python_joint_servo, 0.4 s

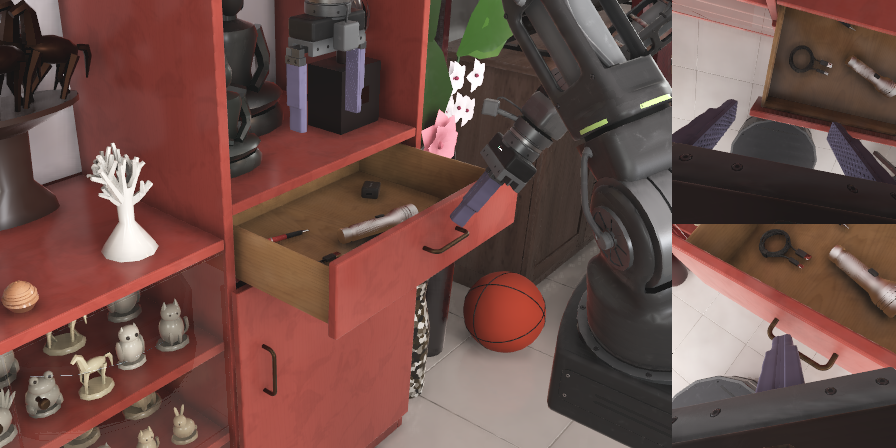R joints 64 38 56 135 -95 17 22, 474 -141 112, 41 41 -81, 70 -71 0, 0. L joints -32 44 -21 63 -5 81 17, 594 63 315, 0 0 -100, 0 -100 0, 110. Torso joints 501. Camera -125 888 681, 58 -68 -45, -76 -65 1
right.servo_j([1.120, 0.659, 0.985, 2.361, -1.652, 0.292, 0.387])
right.gripper.move(0.000)
left.servo_j([-0.562, 0.769, -0.374, 1.099, -0.081, 1.406, 0.291])
left.gripper.move(0.110)
torso.move(0.501)

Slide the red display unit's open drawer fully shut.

right.servo_j([1.093, 0.684, 0.969, 2.326, -1.626, 0.305, 0.354])
